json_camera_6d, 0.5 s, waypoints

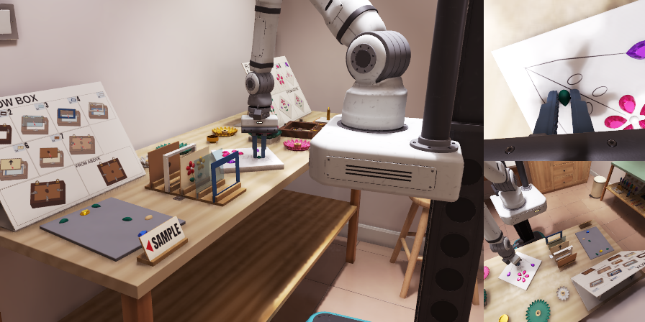R 54 -22 1407, 0 95 30, -100 0 1, 14. Base. Camera 1200, 0 -95 -31
{"arm": {"position": [0.054, -0.022, 1.407], "rotation": [-0.012, 0.303, -0.953, -1.000, 0.001, 0.012], "gripper": 0.014}, "base": [0.000, 0.000, 0.000]}

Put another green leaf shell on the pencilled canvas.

{"arm": {"position": [0.054, -0.036, 1.402], "rotation": [-0.012, 0.302, -0.953, -1.000, 0.001, 0.012], "gripper": 0.016}, "base": [0.000, 0.000, 0.000]}
